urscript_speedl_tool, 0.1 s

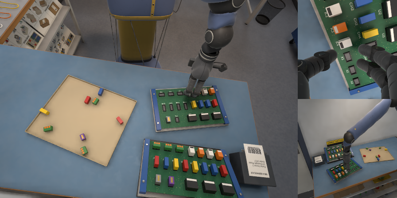R 235 565 341, 1 100 -8, -25 -8 -96, 38, tips 0 -31 177, 15 29 178, -15 29 178. Camera 657, 8 90 43, 100 -9 0

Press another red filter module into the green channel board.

speedl(in_tool([-0.128, 0.058, -0.074, 0.00, 0.00, 0.09]), a=5)
rq_move(190)
set_thumb([0.000, 0.000, 0.000])
set_index([0.000, 0.000, 0.000])
set_middle([0.000, 0.000, 0.000])
